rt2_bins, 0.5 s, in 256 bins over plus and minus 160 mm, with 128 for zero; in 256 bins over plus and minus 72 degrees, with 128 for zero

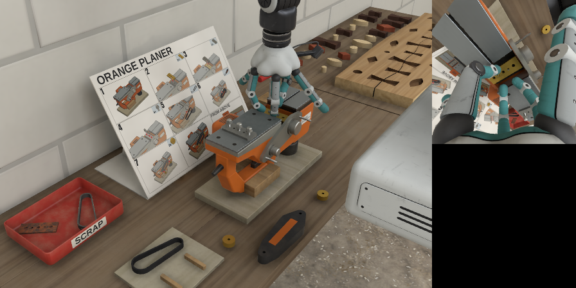R 501 -153 183, -1 -1 -100, 0 100 -1, 32, tips 0 -23 147, 111 -36 131, 15 19 147, -15 19 147, -112 -37 130. Base. Camera -1 673 698, 53 -65 -54, -78 -63 0

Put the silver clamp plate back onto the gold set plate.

0 128 128 148 128 128 128 204 128 128 128 128 128 128 126 125 127 130 125 127 128 128 128 128 128 128
